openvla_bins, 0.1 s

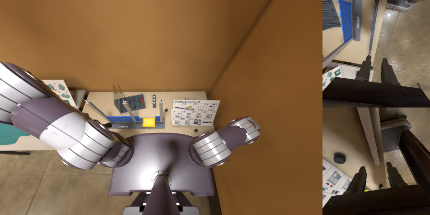R 365 305 980, -50 41 76, 0 88 -47, 53. L -383 156 645, -22 43 88, 1 90 -44, 28. Base. Head 0 62. Camera 1833, 0 -47 -88

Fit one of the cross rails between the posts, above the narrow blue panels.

126 131 133 128 128 128 143 128 128 128 128 128 128 76 128 128 128 128 128
